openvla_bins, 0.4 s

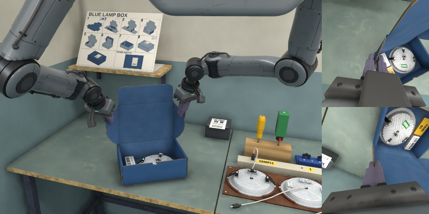R 85 22 1212, -19 78 60, -80 23 -56, 2. L -205 45 1161, 19 49 85, 95 15 -29, 12. Base. Camera 687, 1 -93 -36

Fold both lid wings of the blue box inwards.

120 130 122 122 178 147 0 141 135 124 153 81 105 34 128 128 128
